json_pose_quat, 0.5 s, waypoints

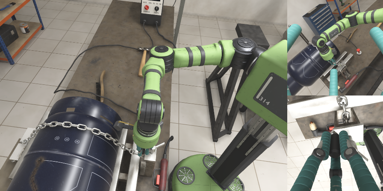R 536 -202 1098, 3 -1 -100, -40 -92 0, 16. L 336 81 1503, 9 -99 -7, -99 -9 8, 102. Camera 776 39 1765, -45 -50 -74, -78 62 6
{"right": {"position": [0.536, -0.202, 1.098], "rotation": [0.004, 0.979, -0.206, 0.014], "gripper": 0.016}, "left": {"position": [0.336, 0.081, 1.503], "rotation": [0.481, 0.560, -0.472, 0.483], "gripper": 0.102}}

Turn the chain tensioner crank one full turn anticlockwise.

{"right": {"position": [0.520, -0.162, 1.098], "rotation": [-0.004, 0.978, -0.206, 0.017], "gripper": 0.007}, "left": {"position": [0.336, 0.083, 1.503], "rotation": [0.481, 0.559, -0.472, 0.483]}}
